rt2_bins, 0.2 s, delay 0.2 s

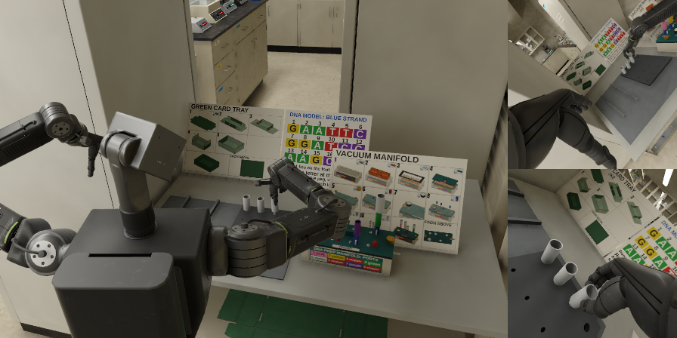R 649 -265 882, 0 1 -100, 99 11 0, 19, tips 13 23 105, 20 54 105, 5 53 105, -8 33 50, -17 32 47. L 399 206 1173, 0 0 -100, -91 42 0, 81, tips 13 10 103, 18 -89 104, 3 -90 105, -11 -90 102, -24 -88 86. Base. Camera -674 -291 1780, 86 6 -50, 5 -100 -4

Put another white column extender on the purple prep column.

0 103 117 147 128 128 131 244 128 128 128 128 128 128 128 128 128 128 128 128 128 128 128 128 128 128 128 128 128 0 128 128 128 128 128 128 128 128 128 128 128 128 128 128 128 128 128 128
